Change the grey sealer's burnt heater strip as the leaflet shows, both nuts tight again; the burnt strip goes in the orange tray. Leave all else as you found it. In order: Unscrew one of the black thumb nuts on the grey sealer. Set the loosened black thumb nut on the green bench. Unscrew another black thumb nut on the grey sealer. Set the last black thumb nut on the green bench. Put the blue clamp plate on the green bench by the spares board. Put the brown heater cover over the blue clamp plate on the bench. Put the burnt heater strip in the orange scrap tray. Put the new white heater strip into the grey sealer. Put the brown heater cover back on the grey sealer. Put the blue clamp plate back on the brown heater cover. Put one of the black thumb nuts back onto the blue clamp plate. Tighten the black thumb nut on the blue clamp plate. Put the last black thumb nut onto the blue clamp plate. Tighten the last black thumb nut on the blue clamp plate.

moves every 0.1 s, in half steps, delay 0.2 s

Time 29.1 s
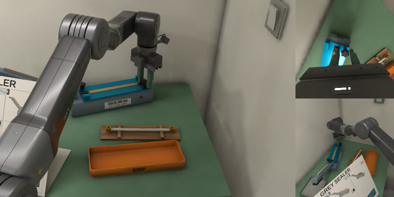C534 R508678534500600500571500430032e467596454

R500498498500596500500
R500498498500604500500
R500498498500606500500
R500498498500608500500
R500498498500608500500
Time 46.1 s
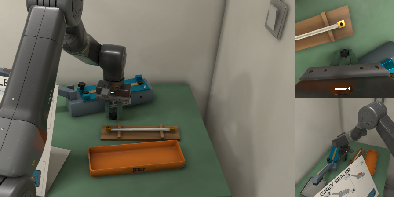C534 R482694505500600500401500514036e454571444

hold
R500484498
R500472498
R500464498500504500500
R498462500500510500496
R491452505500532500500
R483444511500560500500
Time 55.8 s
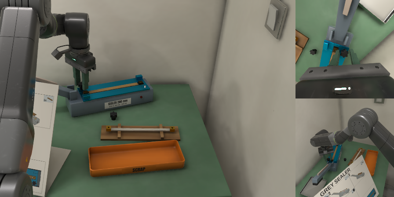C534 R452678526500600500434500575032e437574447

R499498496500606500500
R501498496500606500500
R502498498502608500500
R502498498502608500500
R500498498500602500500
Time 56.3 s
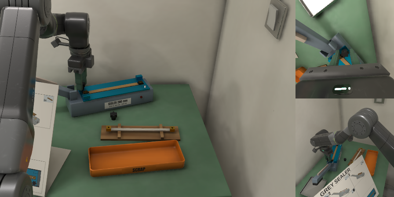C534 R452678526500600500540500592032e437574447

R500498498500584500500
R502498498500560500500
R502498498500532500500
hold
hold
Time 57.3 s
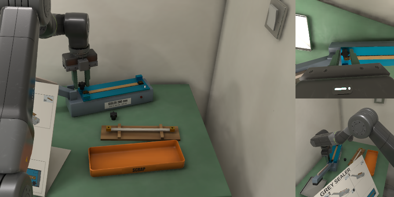C534 R452678527500600501589499545025e437573447

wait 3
R501498496500476500500
R499498496500450500500
R499498496498424500500
R500498498498402500500
R502498498498394500500
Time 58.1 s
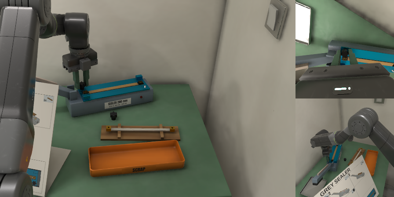C534 R452678526500600501568499573024e437573446

R502498498500394500500
R502498498500394500500
R502498498498392500500
R502498498500392500500
R502498498500394500500
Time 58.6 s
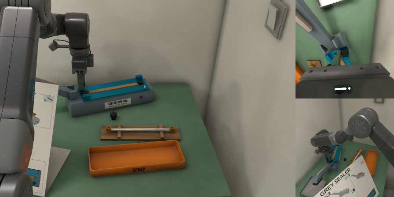C534 R452678526500600501472499596024e437573446

R500498498500394498500
R500498500500392498500
R500498500500392498500
R500498500500394498500
R500498500500394498500
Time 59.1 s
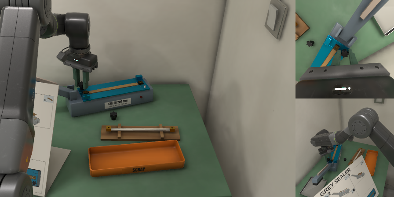C534 R452678526500600500403500525024e437574447

R500498500500392498500
R500498500502392500500
R500498500502394500500
R500498500502394500500
R498498500502392500500
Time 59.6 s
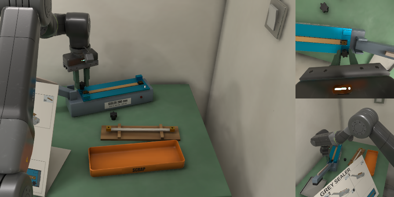C534 R452678526500600500429500430024e437574447

R498498500502392500500
R498498498502394500500
R498498498502394500500
R498498498502392500500
R498498498502392500500
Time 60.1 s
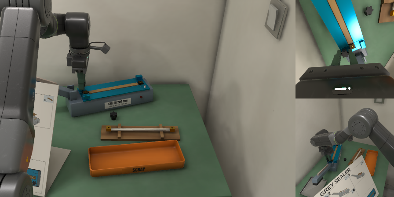C534 R452678526500600500524500403024e437574447

R498498498500396500500
R498498498500416502500
R500498498500440502510
R499500496500468502508
hold
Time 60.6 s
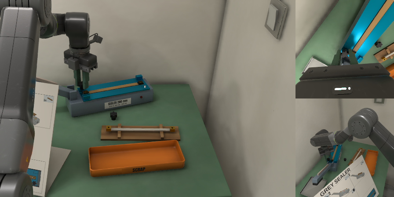C534 R452678526500600500589500454024e437574447

hold
R500498498500504500500
R500496498502524500500
R500498498502548500500
R502498498500574500500
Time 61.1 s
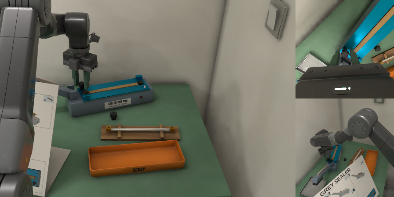C534 R452678526500600500587500451032e437574447

R502498498500596502500
R502498498500606502500
R502498498500606500500
R500498498500606500500
R500498498500608500500
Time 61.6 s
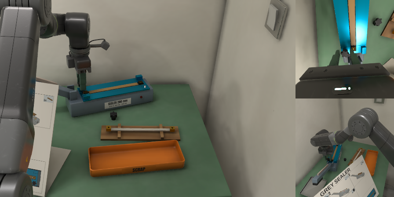C534 R452678526500600500517500401032e437574447

R502498498500608500500
R502498498500606500500
R501498496500606500500
R499498496500606500500
R500498498500606500500
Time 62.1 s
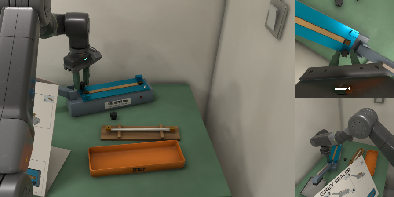C534 R452678526500600500424500435032e437574447

R502498498500608500500
R502498498500608500500
R502498498500606500500
R500498498500606502500
R500498498502606502500
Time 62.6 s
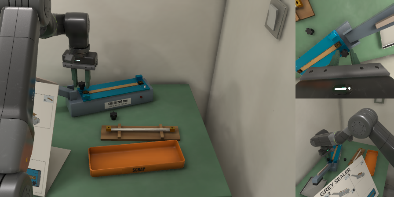C534 R452678526500600500405501532032e437574447

R502498498502606500500
R502498498500608500500
R500498498500608500500
R500498498500606500500
R501498496500606500500
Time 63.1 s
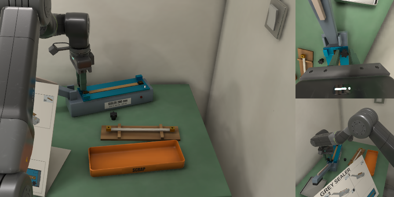C534 R452678526500600500479500598032e437574447

R502498498500606500500
R502498498500608500500
R500498498502604500500
R500498498502584500500
R502496498500560500500
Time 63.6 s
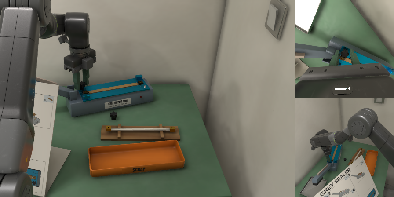C534 R452678526500600500566500575032e437574447

R502498498500532500500
hold
hold
R502498498500498500468
hold
hold
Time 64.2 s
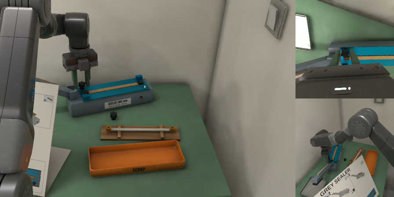C534 R452678526500600500589500545032e437574447

hold
hold
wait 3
R500496498500478500500
R500496498500452500500
R500496498500424502500
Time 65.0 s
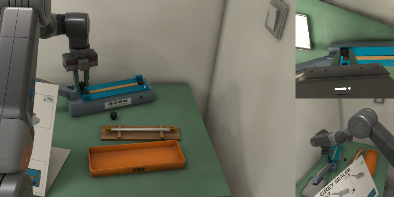C534 R452678526500600500589500546024e437574447

R500498498500402502500
R502498498500396500500
R502498498500394500500
R502498498500392500500
R502498498500394500500
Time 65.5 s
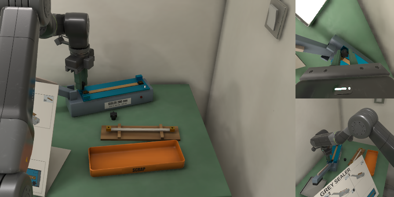C534 R452678526500600500523500597024e437574447

R502498498500394500500
R502498498500392500500
R500498498500392500500
R500498500500394500500
R500498500500394500500
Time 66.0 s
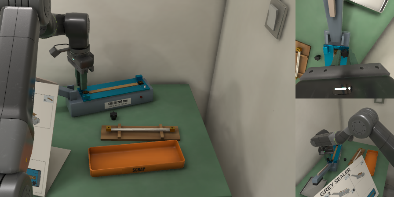C534 R452678526500600501436500576024e437573446

R500498500500394500500
R500498500500392500500
R500498500500392500500
R500498500500394500500
R500498500500394500500
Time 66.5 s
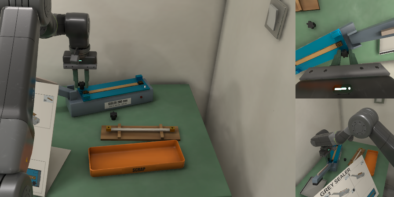C534 R452678526500600500404500474024e437574447

R500498500500392500500
R500498498500392500500
R498498498500394500500
R498498498500394500500
R498498498500392500500
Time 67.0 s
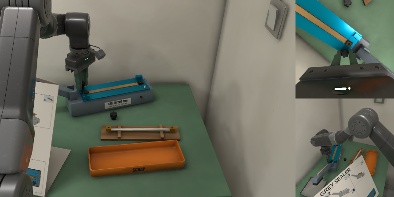C534 R452678526500600500473500404024e437574447

R498498498500392500500
R498498498500394500500
R500498498500398500500
R500498498500416500500
R500498498500440500510
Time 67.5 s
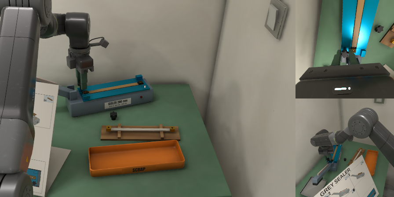C534 R452678526500600500561500421024e437574447

R499498496500468500508
R499498496500490500500
hold
R500498498
hold
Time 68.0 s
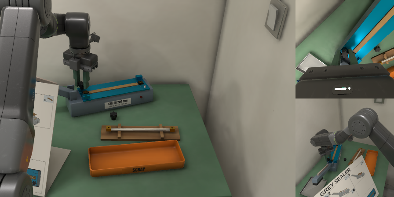C534 R452678526500600500591500458032e437574447

R502500498500504500500
R502498498500522500500
R502498498500546500500
R500498498500576500500
R499498496500598500500
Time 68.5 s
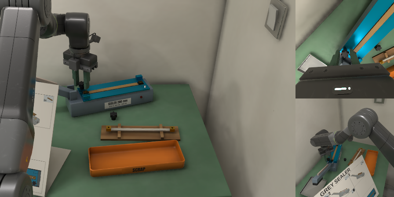C534 R452678526500600500587500451032e437574447

R501498496500604500500
R502498498500606500500
R502498498500608500500
R500498498500606500500
R500498498500606500500
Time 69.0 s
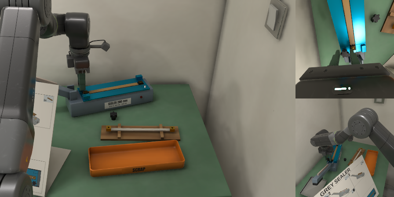C534 R452678526500600500517500401032e437574447

R500498498500608500500
R502498498500606500500
R502498498500606500500
R502498498500608500500
R502498498500608500500
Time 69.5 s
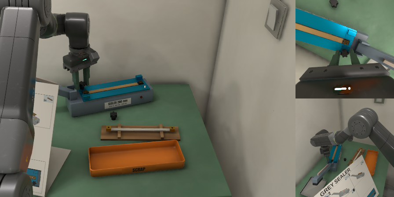C534 R452678526500600500424500435032e437574447

R500498498500606500500
R500498498500606500500
R501498496500606500500
R501498496500606500500
R502498498500608500500
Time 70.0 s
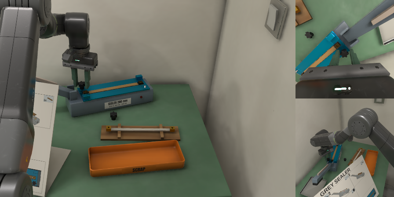C534 R452678526500600500409500542032e437574447

R500498498502608500500
R500498498502606500500
R500496498500606500500
R502498498500606502500
R502498498500606500500
